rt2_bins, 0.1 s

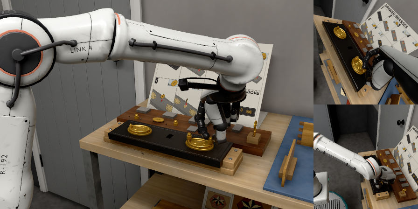R 563 -202 63, 0 0 -100, 85 52 0, 0, tips 13 56 155, 36 76 157, 9 63 102, -14 59 91, -30 57 82. Base. Camera -158 -458 471, 80 47 -37, 50 -87 -3

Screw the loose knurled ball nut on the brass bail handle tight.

0 128 128 128 128 128 128 255 129 127 128 127 129 128 128 128 128 128 128 128 128 128 128 128 128 128
